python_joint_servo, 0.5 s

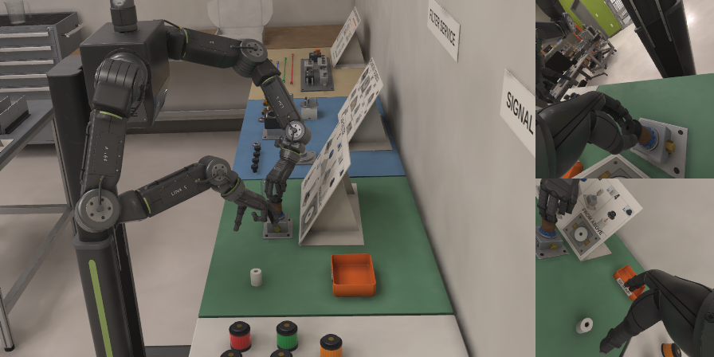R joints -16 38 -14 130 19 -65 21, 371 -208 182, 0 0 -100, 97 26 0, 81, tips 13 -11 103, 20 89 104, 5 90 105, -8 34 56, -18 33 50. L joints 75 24 -122 75 -47 49 74, 420 83 116, 0 1 -100, 65 76 1, 19, tips 13 -23 104, 20 -55 105, 5 -54 104, -8 -36 47, -18 -35 43. Torso joints 919. Base. Camera 482 -1682 1002, -4 90 -42, 100 3 -5
right.servo_j([-0.285, 0.670, -0.248, 2.274, 0.327, -1.126, 0.360])
right.gripper.move(0.081)
right.move_thumb(0.013, -0.011, 0.103)
right.move_index(0.020, 0.089, 0.104)
right.move_middle(0.005, 0.090, 0.105)
right.move_ring(-0.008, 0.034, 0.056)
right.move_little(-0.018, 0.033, 0.050)
left.servo_j([1.303, 0.425, -2.137, 1.307, -0.821, 0.863, 1.283])
left.gripper.move(0.019)
left.move_thumb(0.013, -0.023, 0.104)
left.move_index(0.020, -0.055, 0.105)
left.move_middle(0.005, -0.054, 0.104)
left.move_ring(-0.008, -0.036, 0.047)
left.move_little(-0.018, -0.035, 0.043)
torso.move(0.919)
base.move(0.000, 0.000, 0.000)

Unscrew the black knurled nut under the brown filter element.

right.servo_j([-0.285, 0.671, -0.248, 2.270, 0.329, -1.122, 0.359])
right.move_thumb(0.013, -0.010, 0.103)
right.move_ring(-0.009, 0.034, 0.056)
right.move_little(-0.017, 0.033, 0.050)
left.servo_j([1.526, 0.442, -2.574, 1.745, -0.487, -0.221, 2.016])
left.gripper.move(0.005)
left.move_thumb(0.015, -0.042, 0.098)
left.move_index(0.018, -0.045, 0.102)
left.move_middle(0.005, -0.047, 0.101)
left.move_ring(-0.009, -0.036, 0.047)
